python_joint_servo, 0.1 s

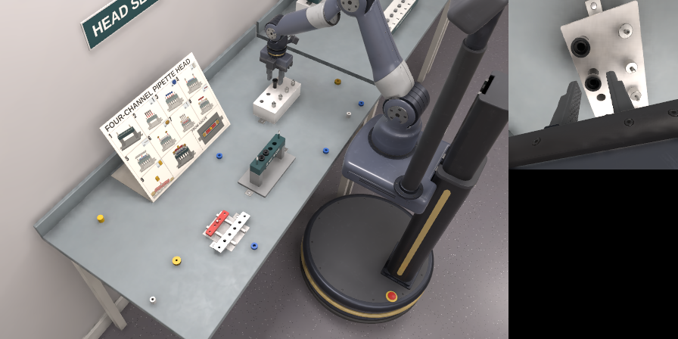R joints 2 43 83 0 55 -93, 543 -18 100, 0 -1 -100, -100 -2 0, 36. Torso joints 549. Base. Camera -124 1115 1262, 34 -51 -79, -83 -56 1
arm.servo_j([0.036, 0.744, 1.442, -0.007, 0.951, -1.618])
arm.gripper.move(0.036)
torso.move(0.549)
base.move(0.000, 0.000, 0.000)

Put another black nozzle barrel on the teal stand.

arm.servo_j([0.036, 0.751, 1.444, -0.007, 0.942, -1.618])
